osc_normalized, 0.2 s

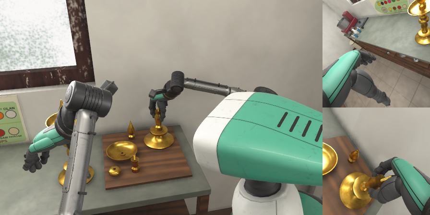R 526 -464 920, -1 0 -100, 84 -54 -1, 28, tips 15 26 124, 23 69 125, 6 70 125, -9 40 61, -21 40 55. L 519 133 1138, 0 0 -100, -100 0 0, 96, tips 15 12 123, 21 -106 124, 4 -106 125, -13 -107 122, -28 -104 102. Base. Camera 144 514 1568, 31 -81 -50, -94 -35 -1

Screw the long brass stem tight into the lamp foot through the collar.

[0.003, -0.001, 0.006, -0.003, -0.011, -0.647, 0.72, -0.009, -0.022, 0.003, 0.006, 0.010, 0.001, 0.004, 0.006, 0.003, 0.001, 0.000, -0.010, -0.003, -0.001, -0.010, 0.000, 0.000, 0.000, 0.000, 0.000, 0.000, -1.00, 0.000, 0.000, 0.000, 0.000, 0.000, 0.000, 0.000, 0.000, 0.000, 0.000, 0.000, 0.000, 0.000, 0.000, 0.000, 0.000, 0.000, 0.000]
